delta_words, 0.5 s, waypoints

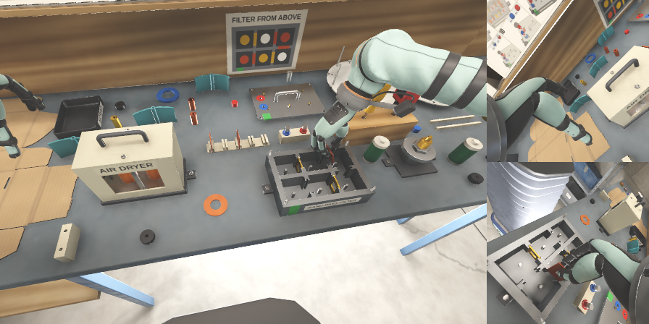R 202 410 339, 29 96 2, -91 28 -30, 0, tips 13 34 104, 20 46 105, 5 45 105. L -327 272 262, 0 100 0, 17 0 -98, 81, tips 13 10 103, 18 -89 104, 3 -90 105. Base. Head -10 46. Camera 1348, 2 81 59, 100 -3 0

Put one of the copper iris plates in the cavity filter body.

R left 6 down 7 away 4 cw 1 tipleft 1t501508497i499497499m500497499 L right 0 tipaway 0
